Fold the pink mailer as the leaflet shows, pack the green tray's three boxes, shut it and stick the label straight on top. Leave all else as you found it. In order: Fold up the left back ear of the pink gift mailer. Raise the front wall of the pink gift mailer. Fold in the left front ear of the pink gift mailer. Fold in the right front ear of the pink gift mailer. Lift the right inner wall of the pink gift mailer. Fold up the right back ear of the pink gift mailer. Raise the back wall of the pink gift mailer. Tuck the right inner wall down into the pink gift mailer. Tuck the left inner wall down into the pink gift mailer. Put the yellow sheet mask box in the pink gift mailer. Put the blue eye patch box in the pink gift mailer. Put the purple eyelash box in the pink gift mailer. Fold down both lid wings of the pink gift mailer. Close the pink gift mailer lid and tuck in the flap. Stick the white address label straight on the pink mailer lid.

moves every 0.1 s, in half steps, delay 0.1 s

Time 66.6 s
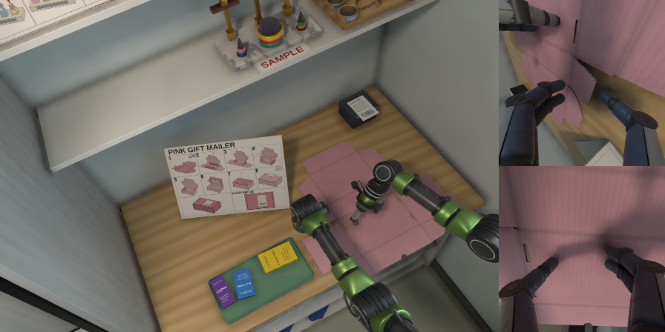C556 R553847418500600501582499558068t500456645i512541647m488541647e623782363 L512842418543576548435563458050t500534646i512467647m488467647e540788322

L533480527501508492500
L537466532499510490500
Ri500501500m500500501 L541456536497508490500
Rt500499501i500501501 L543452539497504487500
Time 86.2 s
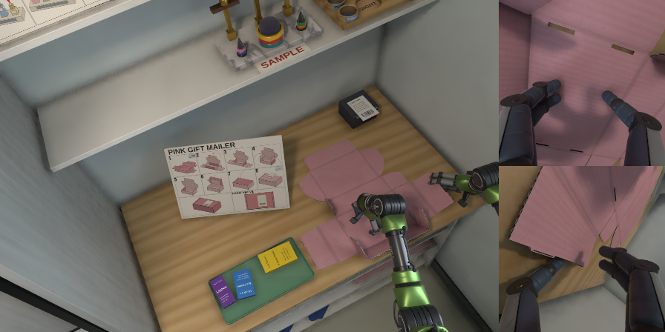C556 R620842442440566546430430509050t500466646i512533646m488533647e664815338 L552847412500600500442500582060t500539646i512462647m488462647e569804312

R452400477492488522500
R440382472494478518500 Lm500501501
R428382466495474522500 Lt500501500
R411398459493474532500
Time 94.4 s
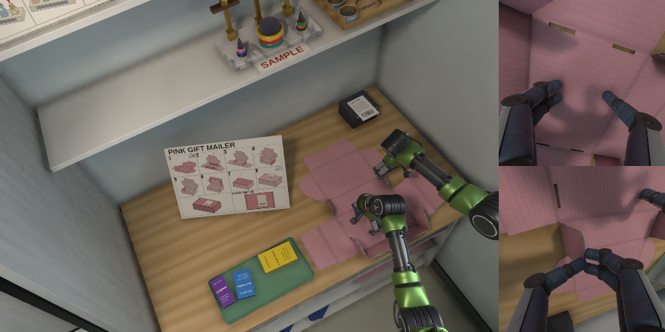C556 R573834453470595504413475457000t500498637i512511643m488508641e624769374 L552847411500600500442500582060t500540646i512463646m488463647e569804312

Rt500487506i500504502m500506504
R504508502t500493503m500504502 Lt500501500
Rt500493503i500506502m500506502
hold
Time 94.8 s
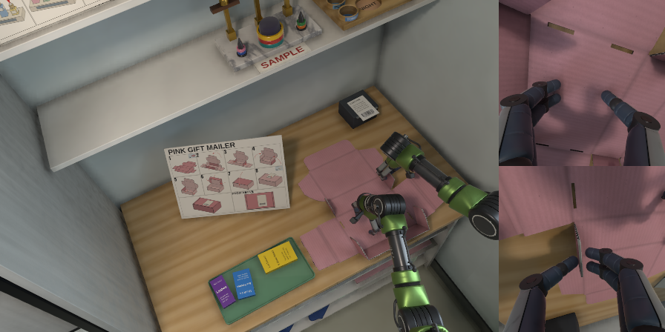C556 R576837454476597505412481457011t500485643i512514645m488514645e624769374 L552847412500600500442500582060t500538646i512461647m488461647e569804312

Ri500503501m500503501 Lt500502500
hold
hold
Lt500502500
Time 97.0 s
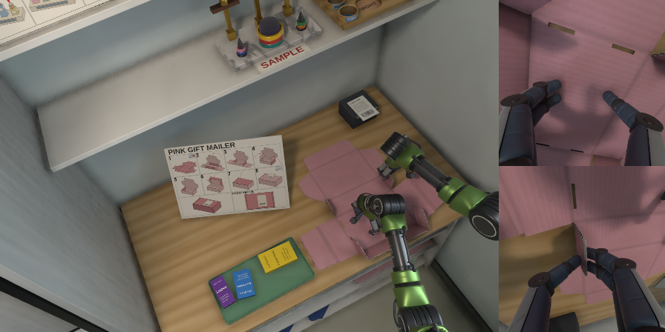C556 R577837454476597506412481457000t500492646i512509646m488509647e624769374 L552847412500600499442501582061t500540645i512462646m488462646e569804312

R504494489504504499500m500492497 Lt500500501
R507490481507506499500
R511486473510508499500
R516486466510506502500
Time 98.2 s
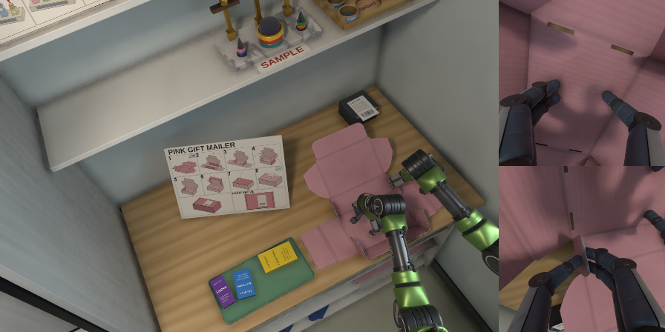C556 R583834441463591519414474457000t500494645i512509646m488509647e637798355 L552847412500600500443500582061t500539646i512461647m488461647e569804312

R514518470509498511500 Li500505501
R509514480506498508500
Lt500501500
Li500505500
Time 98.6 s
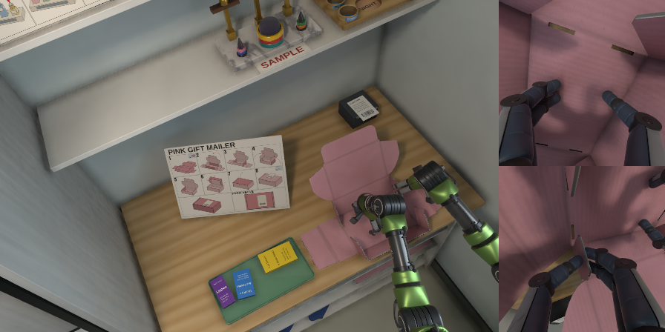C556 R585835436456586525416470454000t500494645i512509647m488509647e643806347 L552847412500600500443500582061t500539646i512461647m488461647e569804312

hold
Lm500502501
hold
R500506497500500500500t500509496i500491496m500489496 Lm500502500
R501508494503500500500t500513494i500488495m500486494 Lm500503500
R502510490507500502500t500514493i500488494
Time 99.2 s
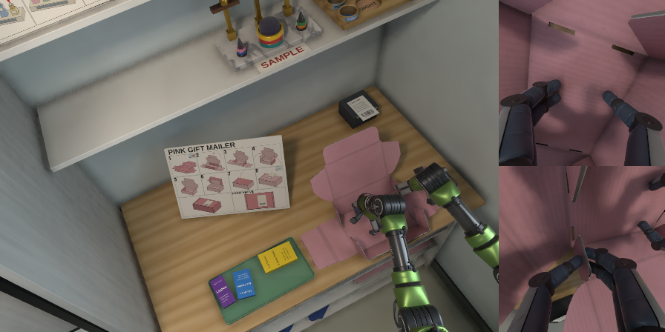C556 R585836436455586526417470454000t500494645i512509647m488509647e644806347 L552847412500600500443500582061t500540645i512461647m488461647e569804312

R504512486512500505500
R506516482516500507500i500488494 Li500505500
R507518481520500509500m500486493
R507520481520500509500t500513494 Lt500499500
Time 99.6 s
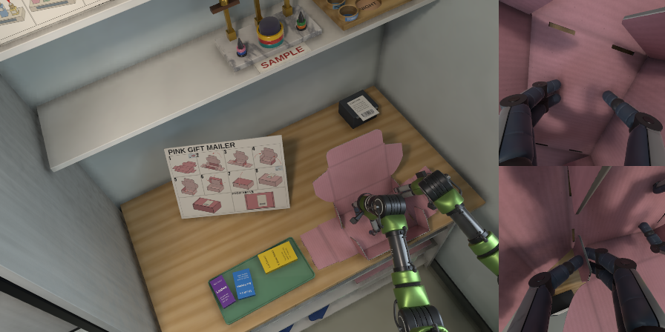C556 R586837434452582532417471451000t500494645i512509646m488509647e646809342 L552847412500600500443500582061t500540645i512461646m488461646e569804312

R507522481522500511500
R507524481522500511500
R507526481523500509500 Li500506501m500504501
R506526482523500509500
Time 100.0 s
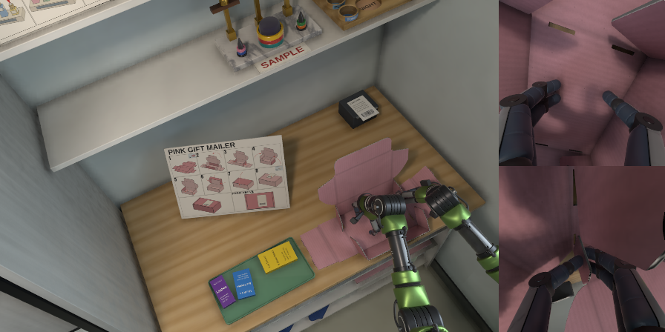C556 R587839432448574543419473448000t500494645i512509646m488509646e652814333 L552847412500600500443500582061t500540645i512461646m488461646e569804312

R504524486520498509500
R504522489516498507500 L500518497
L500502497
R502514496504500502500 L499480496
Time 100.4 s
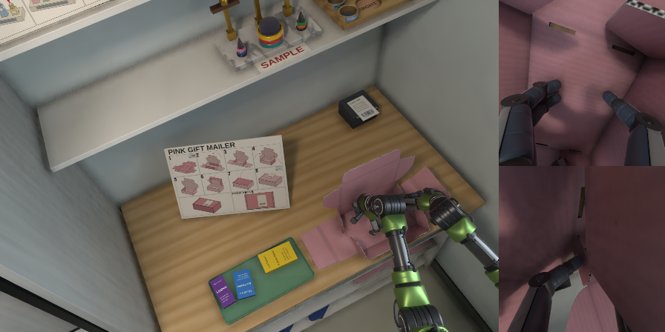C556 R588842430444565552421476444000t500494644i512509647m488509646e657818326 L552847411500600499443501582061t500540645i512462647m488462647e569804312

R500510497 L497456490507498505500i500505500
Rt500512495i500486494 L492430478513500510500i500500499m500501500
L487412459520502517500i500496499m500498499
L478400443524502522500
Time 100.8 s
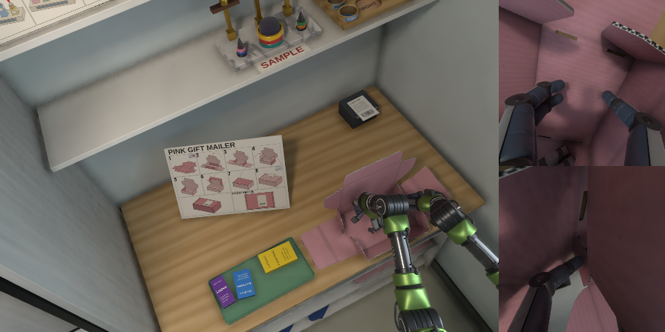C556 R588842430444564552421476444000t500495644i512510647m488510646e658818324 L551840410497600504442495582056t500539645i512466647m488465647e570805310

L469400425526502525500m500497500
L461408415527500527500i500498500
L463430424524500522500m500499500
L472454445517500517500
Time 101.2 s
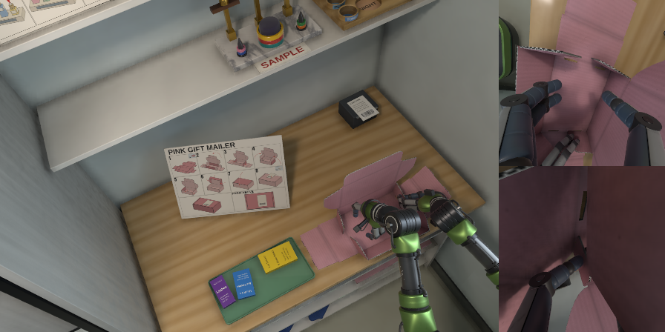C556 R588842430444564552421476444000t500495645i512509647m488509646e658818324 L546823398483596520445474580060t500539645i512462646m488462647e571812298

L483476467509500511500
L492488484
L496494493
hold
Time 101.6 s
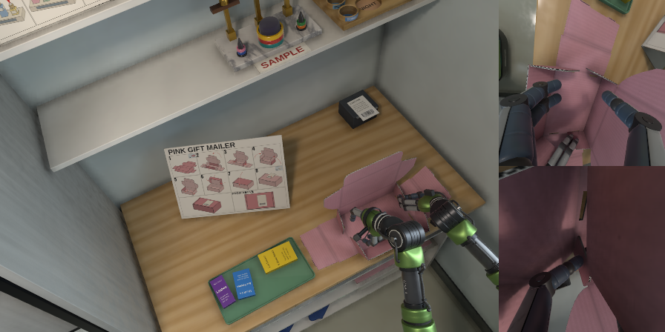C556 R588842430444564553421476444000t500495645i512509647m488510646e658818324 L543819392477594525447466578060t500539645i512462646m488462647e571816290

hold
Rt500511495i500486493m500485494
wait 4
L500500497
hold
hold
Ri500485492
hold
hold
Lt500503501i500497501m500497501
Lt500518501i500482501m500482501
Lt500540495i500462496m500462496
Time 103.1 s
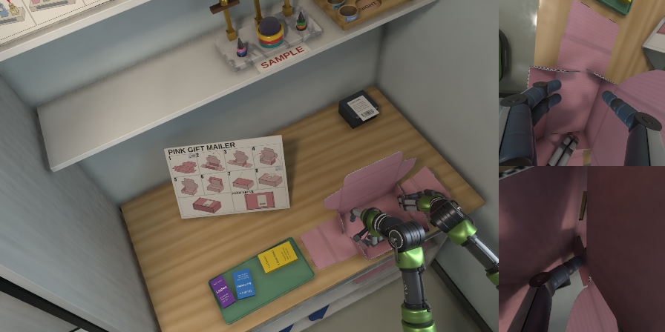C556 R588842430444564553421476444000t500495645i512509647m488509647e658818324 L542819392477594525447466578061t500539646i512462647m488462647e571816290

Lt500550487i500447486m500447486
Lt500544482i500453481m500453481
Lt500527485i500470484m500470484
Lt500514490i500487491
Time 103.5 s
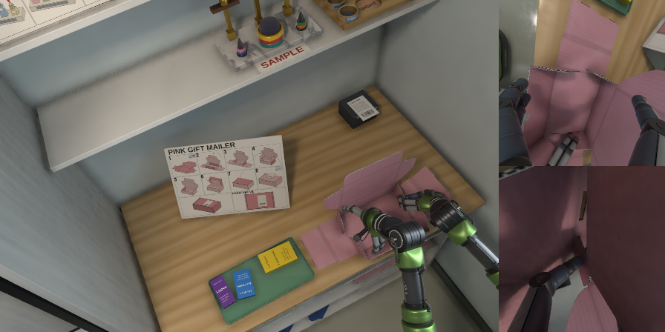C556 R588842430444564553421476444000t500495645i512509647m488509647e658818324 L542819392477594525447466578126t500589636i512411637m488411638e571816290

hold
hold
L498528501499502498500t500501499i500501501m500501501
L495554504499504496500t500501499i500501501
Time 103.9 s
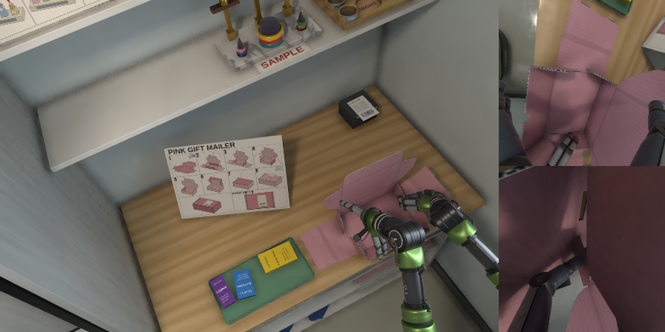C556 R588842430444564553421476444000t500495645i512509647m488509647e658818324 L542819392477594525447466578126t500600629i512398629m488398629e571816290

Rt500510496m500485493 L494570505498504494500
L494564505498504494500m500501500
L497552503
L498544501499504496500
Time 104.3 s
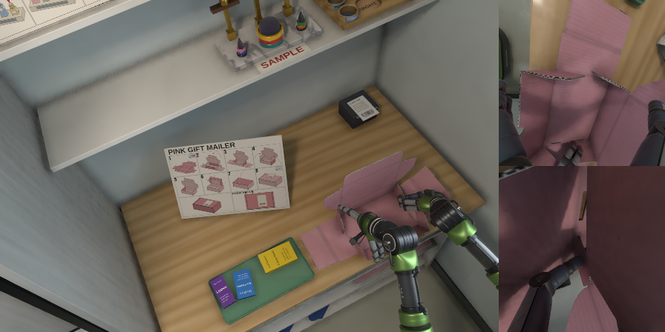C556 R588842430444564553421476444000t500495645i512509647m488509646e658818324 L542830393480595524448469580126t500600629i512399630m488399630e571817287

L498538501
L497534503500502497500
L498528501499502498500
L498518501499502498500
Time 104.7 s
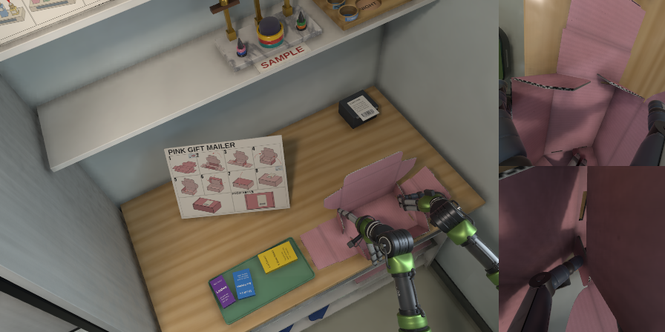C556 R588842430444564553421476444000t500494645i512509647m488509646e658818324 L541836394482596524449470581126t500600629i512399630m488400630e571817286

L500510500m500499499
hold
L500502500
hold
hold
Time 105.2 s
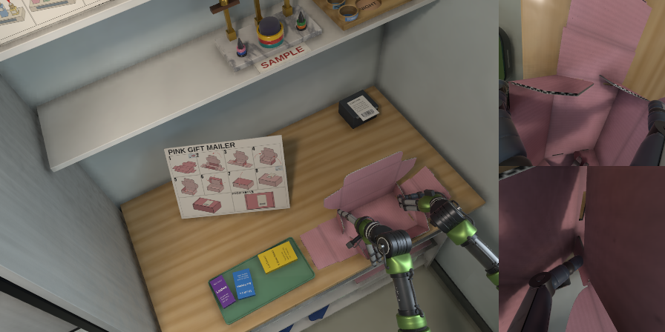C556 R588842430444564553421476444000t500494645i512509647m488509646e658818324 L541838394483596523449472581126t500600629i512399630m488400630e570817285

Rt500510496i500484491 L498502501500500500500t500501500i500502501m500501501
L500502503499500498500t500499501i500503502m500500501
L498502504497500497500t500497503i500501500m500502502
L498500504496500495500t500495504i500500501m500505504
L498500504496500495500t500496503
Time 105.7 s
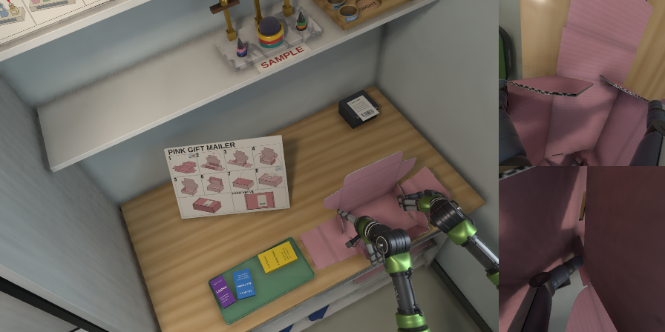C556 R588842430444564553421476444000t500494645i512509646m488509646e658818324 L541838394484596522449473582126t500600630i512401631m488397628e570817286

L500500503496498495500
L500502503
L498502501497498497500
L498502504497500497500
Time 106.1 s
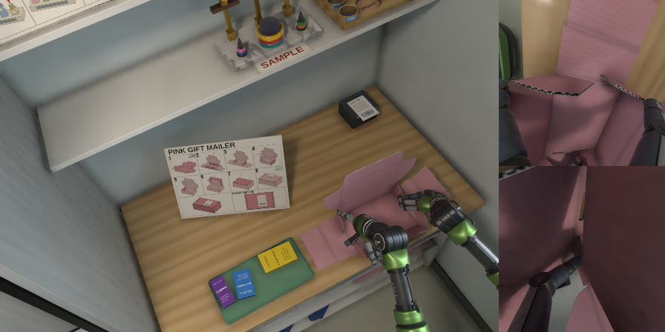C556 R588842430444564553421476444000t500494645i512509646m488509646e658818324 L541838394487597519448477582126t500596633i512400631m488400630e569816289

L498502504496500495500
L498500504
L500500503497498497500
L498498501
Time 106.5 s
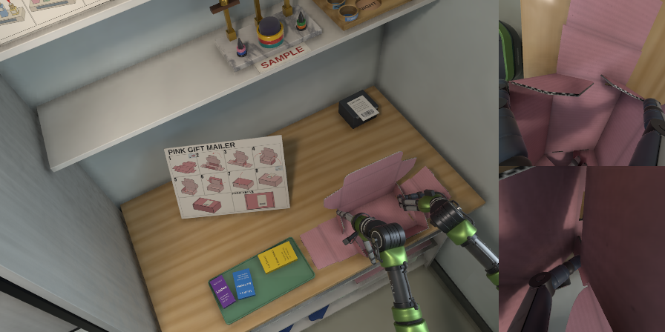C556 R588842430444564553421476444000t500494645i512509646m488509646e658818324 L541838395490598517447480583126t500596633i512400631m488400630e569816290

L500496503497498500500
L500496503i500501500
L500496503
L500496503499500498500
